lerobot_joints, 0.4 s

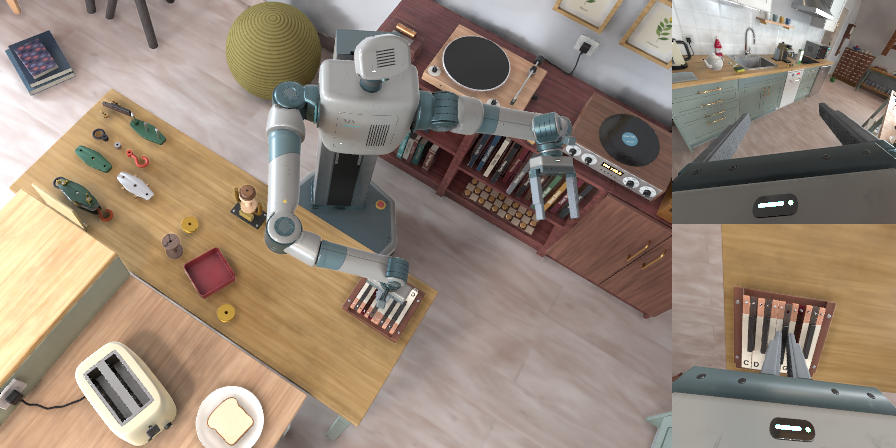R joints 88 5 -95 84 -91 85 112, 598 81 87, 0 0 -100, -54 -84 0, 10. L joints -19 70 72 141 70 -83 -122, 450 535 450, 94 12 -32, 23 -91 35, 128. Torso joints 737. Base. Camera 1186 -225 1945, -41 8 -91, 0 100 8
{"right_j1.pos": 88.3, "right_j2.pos": 5.1, "right_j3.pos": -94.6, "right_j4.pos": 84.1, "right_j5.pos": -91.4, "right_j6.pos": 85.0, "right_j7.pos": 111.8, "right_grip.pos": 8, "left_j1.pos": -18.6, "left_j2.pos": 70.1, "left_j3.pos": 72.5, "left_j4.pos": 141.4, "left_j5.pos": 70.2, "left_j6.pos": -82.9, "left_j7.pos": -122.4, "left_grip.pos": 100, "t1.pos": 736.9, "forward.pos": 0.0, "left.pos": 0.0, "turn_left.pos": 0.0}

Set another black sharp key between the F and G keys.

{"right_j1.pos": 87.7, "right_j2.pos": 5.2, "right_j3.pos": -95.2, "right_j4.pos": 84.3, "right_j5.pos": -92.2, "right_j6.pos": 84.5, "right_j7.pos": 112.3, "right_grip.pos": 0, "left_j1.pos": -18.6, "left_j2.pos": 70.1, "left_j3.pos": 72.5, "left_j4.pos": 141.4, "left_j5.pos": 70.2, "left_j6.pos": -82.9, "left_j7.pos": -122.4, "left_grip.pos": 100, "t1.pos": 736.9, "forward.pos": -0.1, "left.pos": 0.2, "turn_left.pos": 0.0}
